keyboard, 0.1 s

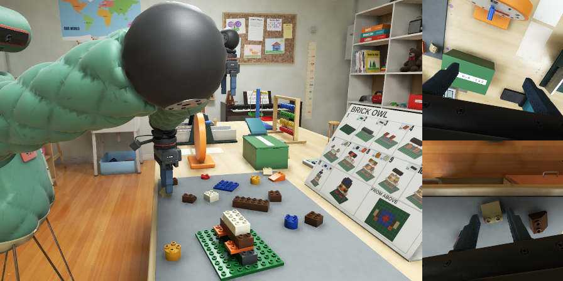R -137 322 814, 0 100 0, -39 -1 92, 45. L 70 64 1206, 0 100 0, -26 0 97, 110. Camera 358, 0 22 98, 100 1 0

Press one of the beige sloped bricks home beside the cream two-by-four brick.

R> f2
